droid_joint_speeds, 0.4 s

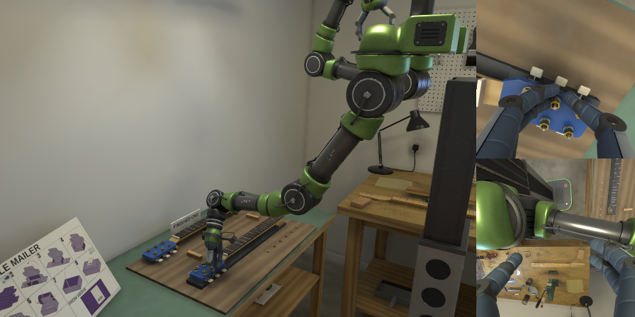R joints 14 93 114 9 104 -9, 219 -276 1747, -17 4 -98, 99 0 -17, 90, tips 0 -54 146, 12 53 147, -12 53 147. L joints -3 25 54 -36 -94 -69, 577 253 926, -1 -2 -100, -27 96 -1, 9, tips 0 18 146, 12 -4 145, -12 -12 147. Torso joints 836. Base. Camera -155 1220 1672, 53 -81 -27, -84 -55 1

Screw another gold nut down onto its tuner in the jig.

[0.02, 0.00, 0.00, 0.01, 0.01, -0.01, 0.29, 0.000, 0.000, 0.000, 0.000, 0.000, 0.000, 0.000, 0.000, 0.000, 0.12, -0.41, 0.60, 0.48, 1.25, -2.13, 1.00, 0.000, 0.000, 0.000, 0.000, 0.000, 0.000, 0.000, 0.000, 0.000, 0.000, -0.001, 0.000, 0.002]
